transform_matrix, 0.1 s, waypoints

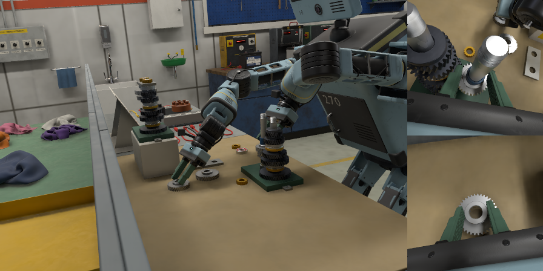R 738 -18 30, 69 15 -71, 22 -98 1, 39. L 435 25 129, 70 10 -71, 14 -99 1, 44. Base. Camera 969 1089 475, -28 -92 -26, -95 31 -8
right matrix: 0.688 0.219 0.692 0.738 0.158 -0.976 0.151 -0.018 0.708 0.005 -0.706 0.030; gripper: 0.039
left matrix: 0.701 0.142 0.698 0.435 0.105 -0.990 0.095 0.025 0.705 0.007 -0.709 0.129; gripper: 0.044
base: 0.000 0.000 0.000

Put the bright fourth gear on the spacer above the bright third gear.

right matrix: 0.685 0.227 0.692 0.738 0.163 -0.974 0.159 -0.018 0.710 0.004 -0.704 0.030; gripper: 0.027
left matrix: 0.700 0.136 0.701 0.422 0.102 -0.991 0.091 0.022 0.706 0.008 -0.708 0.138
